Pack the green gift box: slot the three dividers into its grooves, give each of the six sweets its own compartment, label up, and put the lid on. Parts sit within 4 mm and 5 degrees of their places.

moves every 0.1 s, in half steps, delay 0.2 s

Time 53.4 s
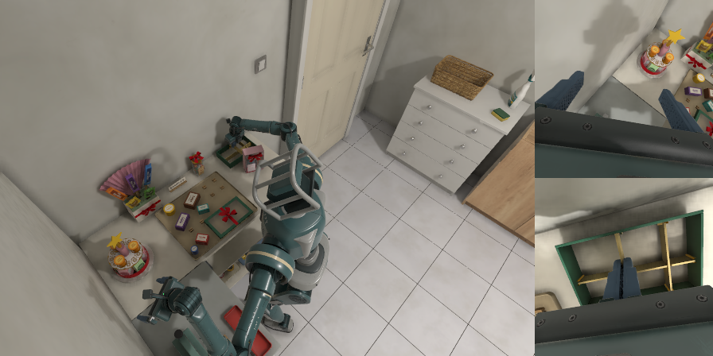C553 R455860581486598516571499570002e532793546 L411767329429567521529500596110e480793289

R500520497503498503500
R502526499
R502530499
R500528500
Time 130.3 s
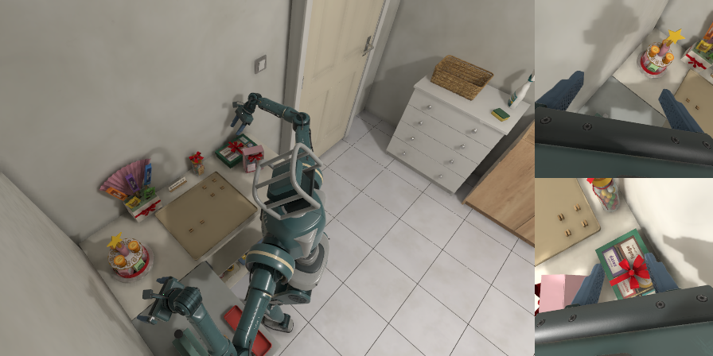C553 R458822578449581471451501587060e545777547 L411768329429567521529500596110e481792289

R497500500
hold
R500500500
hold
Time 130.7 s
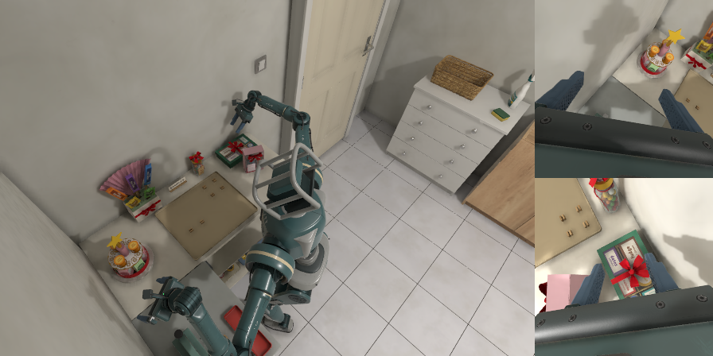C553 R458821578449581471451501587060e545776547 L411767329429567521529500596110e481792289

hold
hold
hold
hold
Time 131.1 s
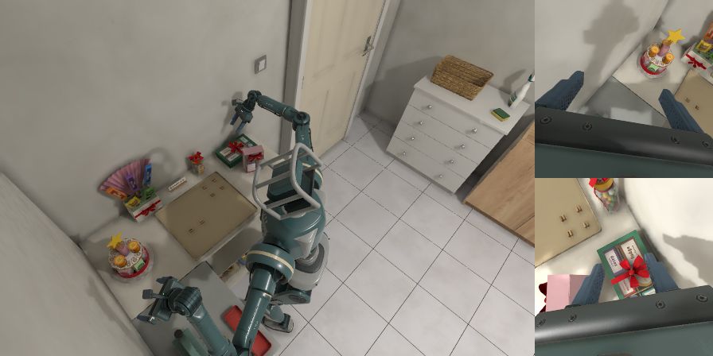C553 R458821578449581471451501587060e545776547 L411767329429567521529500596110e481792289

hold
hold
hold
hold
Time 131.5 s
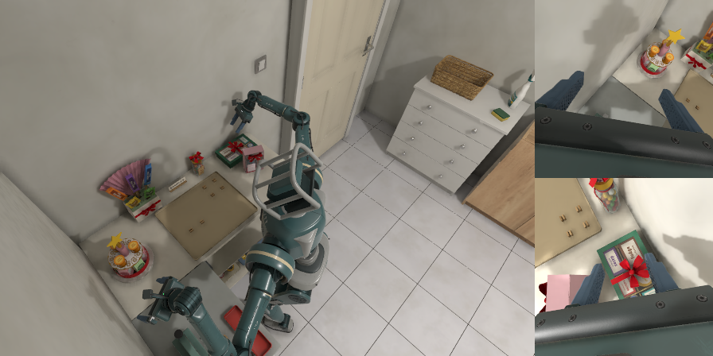C553 R458821578449581471451501587060e545776547 L411767329429567521529500596110e481792289

done
